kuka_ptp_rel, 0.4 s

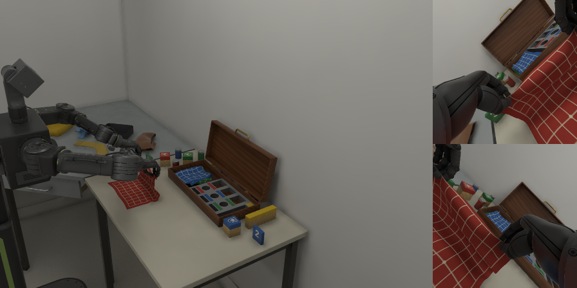R joints 90 44 -112 119 20 -58 93, 544 -107 120, 29 6 -96, 94 19 29, 0, tips 13 38 102, 18 49 105, 3 50 104, -10 45 102, -23 47 92. L joints 73 44 -91 116 20 -64 78, 550 93 119, 28 -6 -96, -94 19 -29, 0, tips 14 -38 102, 18 -49 105, 3 -49 105, -10 -45 103, -23 -47 92. Torso joints 714. Base. Camera -117 -1636 1048, 50 76 -42, 84 -54 2

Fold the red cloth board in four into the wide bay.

R: PTP_REL {A1 -4.46, A2 1.82, A3 -1.95, A4 4.97, A5 -12.37, A6 -3.40, A7 5.14}
L: PTP_REL {A1 -5.25, A2 2.46, A3 -1.18, A4 5.04, A5 -11.28, A6 -0.45, A7 4.11}
